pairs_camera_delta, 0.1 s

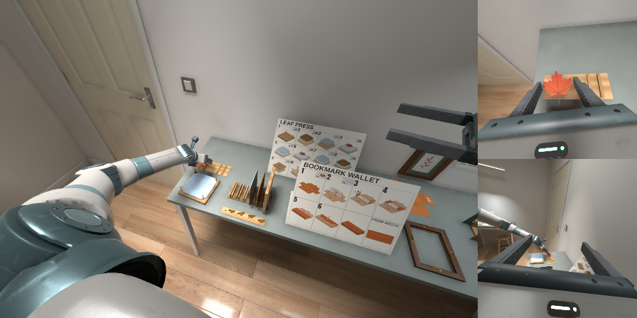R 376 -89 461, -78 -36 51, 62 -55 56, 128. L -201 8 1106, 14 11 98, 98 15 -16, 82. Base. Camera 833, 0 -72 -70

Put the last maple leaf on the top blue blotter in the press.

R: position x=+0 y=+0 z=-1 rotation rx=+0.1 ry=+0.0 rz=+0.0 | L: position x=-1 y=+9 z=-61 rotation rx=+0.0 ry=+3.5 rz=+3.4 grip=-1
